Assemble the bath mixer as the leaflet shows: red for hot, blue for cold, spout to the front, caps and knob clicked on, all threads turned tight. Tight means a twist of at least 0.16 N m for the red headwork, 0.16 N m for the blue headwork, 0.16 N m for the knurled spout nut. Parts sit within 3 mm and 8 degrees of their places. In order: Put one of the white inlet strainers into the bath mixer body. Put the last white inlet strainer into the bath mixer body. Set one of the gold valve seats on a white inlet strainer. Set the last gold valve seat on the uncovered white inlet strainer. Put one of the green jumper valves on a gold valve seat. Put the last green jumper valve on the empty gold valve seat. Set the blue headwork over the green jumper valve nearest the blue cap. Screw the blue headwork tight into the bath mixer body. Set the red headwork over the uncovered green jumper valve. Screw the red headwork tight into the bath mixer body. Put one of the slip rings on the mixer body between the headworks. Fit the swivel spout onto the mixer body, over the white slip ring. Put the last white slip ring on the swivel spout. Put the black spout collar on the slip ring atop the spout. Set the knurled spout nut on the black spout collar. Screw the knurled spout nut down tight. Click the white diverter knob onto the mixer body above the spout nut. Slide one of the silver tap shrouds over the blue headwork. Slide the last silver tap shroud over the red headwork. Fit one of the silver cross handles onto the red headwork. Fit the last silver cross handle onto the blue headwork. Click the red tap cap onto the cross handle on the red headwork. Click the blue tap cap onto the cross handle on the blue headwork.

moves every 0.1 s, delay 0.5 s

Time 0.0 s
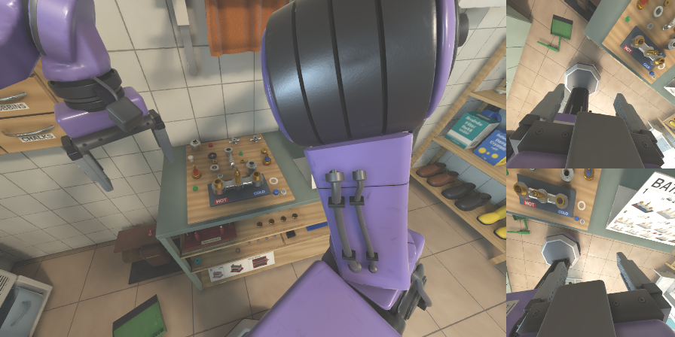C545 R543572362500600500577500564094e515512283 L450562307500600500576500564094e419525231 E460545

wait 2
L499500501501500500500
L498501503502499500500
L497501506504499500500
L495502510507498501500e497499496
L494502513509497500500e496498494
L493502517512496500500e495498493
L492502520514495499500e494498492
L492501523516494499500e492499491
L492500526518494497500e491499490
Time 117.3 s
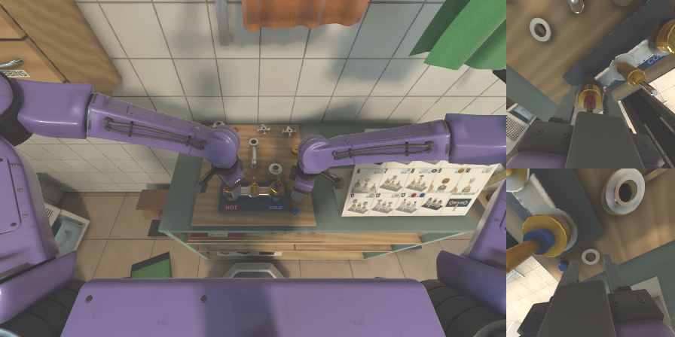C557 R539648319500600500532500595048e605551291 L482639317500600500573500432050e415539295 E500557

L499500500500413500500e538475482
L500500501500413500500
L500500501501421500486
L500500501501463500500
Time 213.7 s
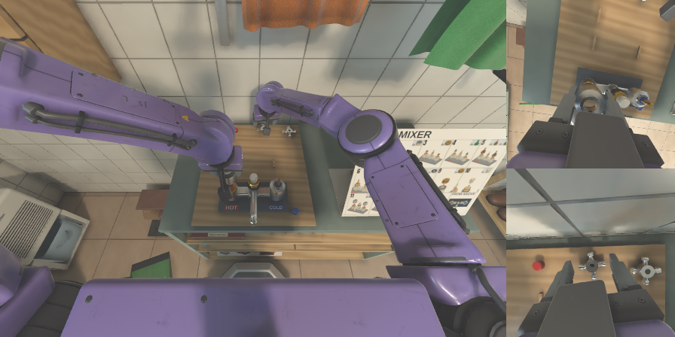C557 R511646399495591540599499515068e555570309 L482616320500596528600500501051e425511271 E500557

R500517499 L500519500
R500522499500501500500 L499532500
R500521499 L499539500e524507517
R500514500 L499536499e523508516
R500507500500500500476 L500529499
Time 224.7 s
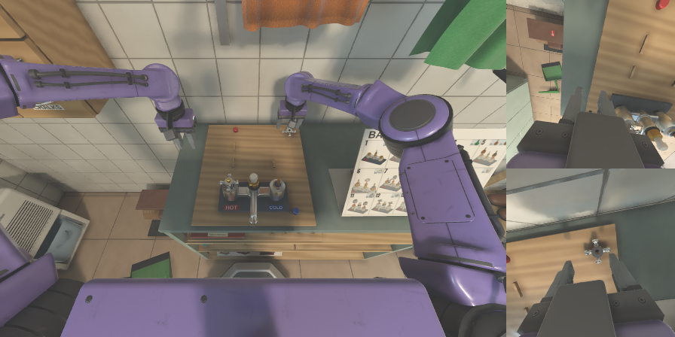C557 R536643393500598521600500502067e569563308 L446621347500600500600500501032e403532283 E500557

hold
R499500500
hold
hold
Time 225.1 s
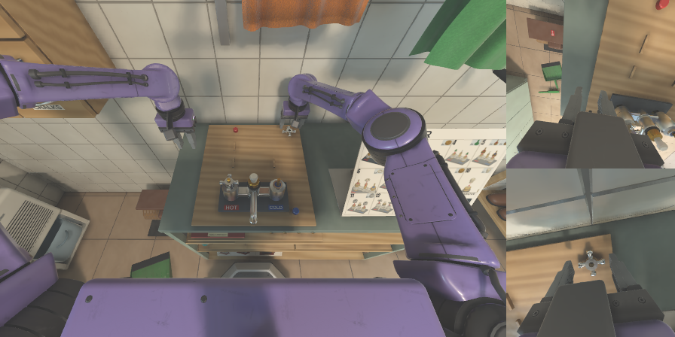C557 R539647396500598521600500502067e567569309 L446621347500600500600500501032e403532284 E500557

R500509500500501500500
R500517500
R500522499
R500520500500501500500
R500514500
hold
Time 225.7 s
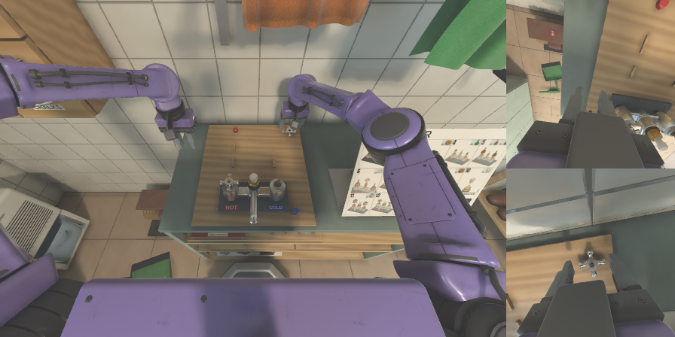C557 R539647396500598521600500502067e567569309 L446621347500600500600500501032e403532284 E500557

hold
hold
hold
R500500500500500500477
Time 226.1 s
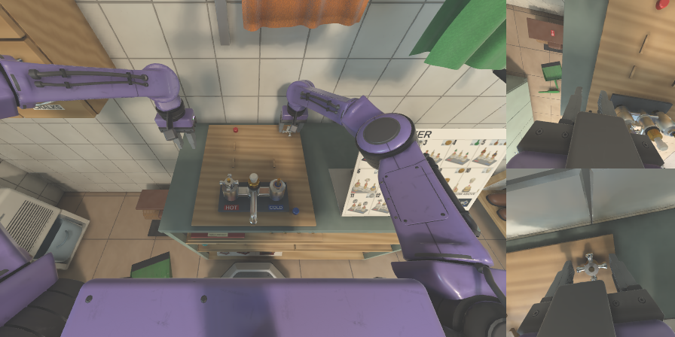C557 R539653396500598521600500501067e565572309 L446621347500600500600500501032e403532284 E500557

hold
hold
hold
hold
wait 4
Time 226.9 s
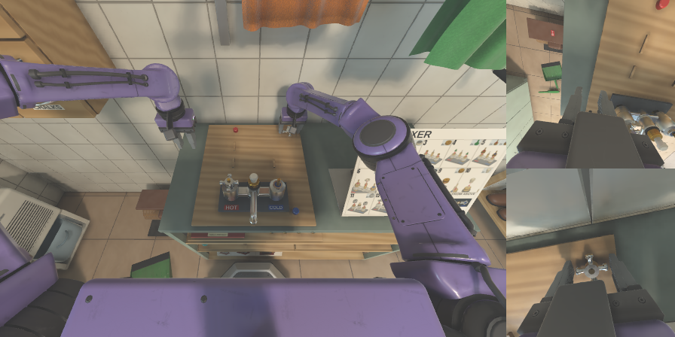C557 R539654396500598521600500500067e564574309 L446621347500600500600500501032e403532284 E500557

hold
R500493499 L506504510502500500500
R499485497 L514509521505500500500
R496474486e521470497 L525516538508500500500
R492468471e531454492 L533521550511500500500
R488465454e537443487 L540525559513500500500
R485466442e534440483 L543527564514500500500
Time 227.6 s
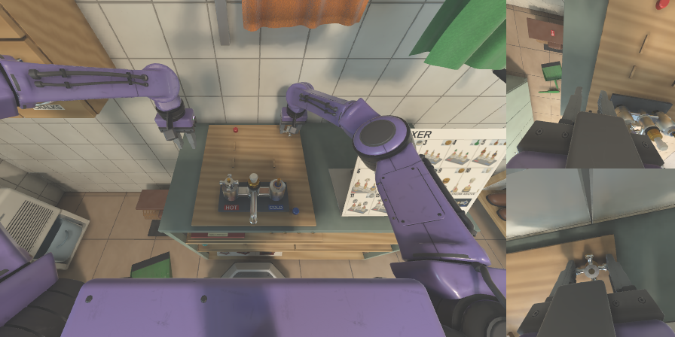C557 R539654396500598521600500500057e564574309 L446621347500600500600500501032e403532284 E500557

R484467435e530441478 L544528565515500499500
R483469432e524445476 L544528566515500499500
R483469431e519449474 L544528567516500499500
R482470431e514453473 L544528566516500499500
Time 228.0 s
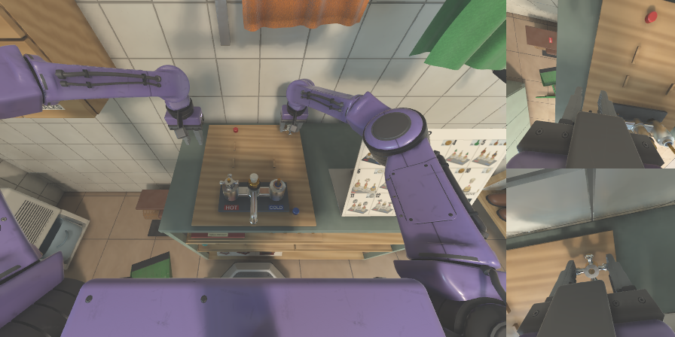C557 R538649393500598521600500500057e569567309 L452624356500600506600500501032e410534289 E500557

R483470431e511456472 L542527562515500500500
R482470431e509458471 L537526555513500500500
R482469431499499500500e507460470 L527524539510500500500
R482469431e505462469 L517521524
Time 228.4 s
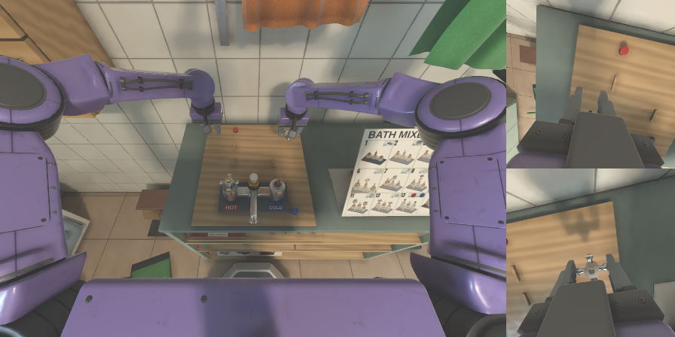C557 R533639376500597522600500501057e579549303 L464632375499598519600501501032e423543300 E500557

R482469431e503465468 L508515511
R482470432e501467467
R484473436e500471469
R486477443e499476472
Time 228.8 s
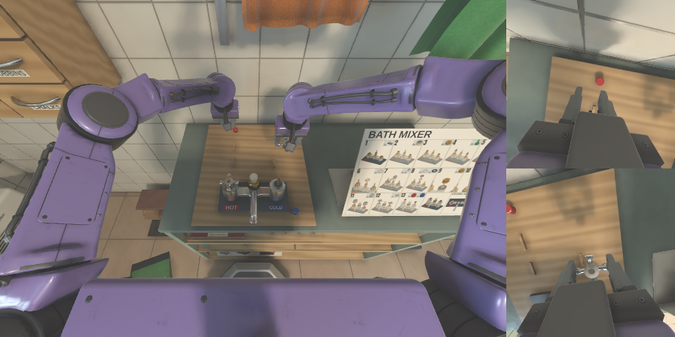C557 R528630356500598522600500501057e583535295 L476640393499595532600500501032e439558307 E500557

R490487457 L500500500
R493496472
hold
R498502494
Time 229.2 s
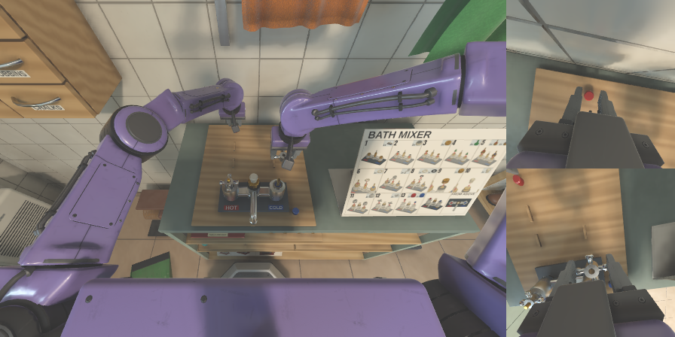C557 R523621336499598522600500501057e584524286 L480646399499593537600500501032e445567308 E500557

hold
hold
hold
hold
